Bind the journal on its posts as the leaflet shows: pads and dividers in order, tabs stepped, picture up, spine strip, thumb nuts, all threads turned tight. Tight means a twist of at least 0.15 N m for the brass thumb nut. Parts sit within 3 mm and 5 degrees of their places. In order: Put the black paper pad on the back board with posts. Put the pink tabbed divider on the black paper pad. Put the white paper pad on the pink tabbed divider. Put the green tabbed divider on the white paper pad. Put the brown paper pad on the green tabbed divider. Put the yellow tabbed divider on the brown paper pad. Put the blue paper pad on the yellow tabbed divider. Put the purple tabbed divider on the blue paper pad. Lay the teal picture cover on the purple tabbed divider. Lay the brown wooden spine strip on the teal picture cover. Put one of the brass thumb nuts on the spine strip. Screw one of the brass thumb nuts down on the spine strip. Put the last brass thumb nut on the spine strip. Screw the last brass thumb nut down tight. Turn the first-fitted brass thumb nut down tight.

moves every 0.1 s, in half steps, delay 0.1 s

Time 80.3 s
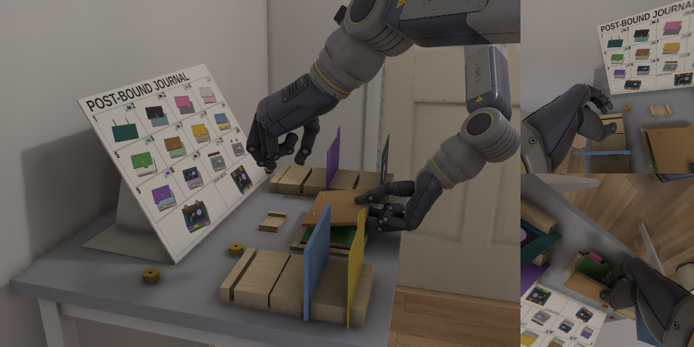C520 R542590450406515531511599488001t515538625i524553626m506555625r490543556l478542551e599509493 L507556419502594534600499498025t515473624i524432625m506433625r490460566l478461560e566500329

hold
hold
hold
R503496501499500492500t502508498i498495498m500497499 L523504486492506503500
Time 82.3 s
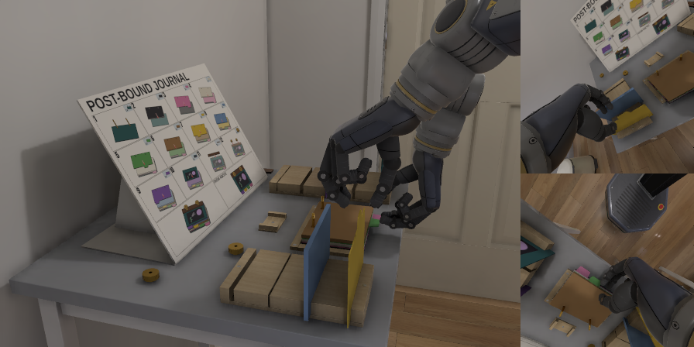C520 R551590446425561525558580481015t515532624i524562625m506562625r490541565l478539560e599501496 L530564400500600500595500468026t515473624i524432625m506433625r490460566l478461560e574491317

hold
R503472503t500495500i500505500m500505500 L503512501
R501446504498504501500m500506500 L503528501
R498432507490516501500i500504500 L503542501
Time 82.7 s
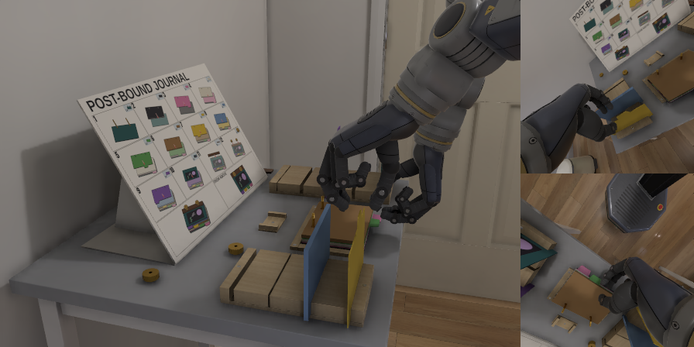C520 R550586447425561526557580481020t515529624i524564625m506564625r490540566l478539560e600499497 L530566400501600500595500468026t515473624i524432625m506433625r490460566l478461560e574492317

R497430510484530503500e514468523 L503550501
R496436512480540503500e517470526 L503542501
R494444515478544503500e517484524 L503532501
R493450517476546504500e520490529 L503522501
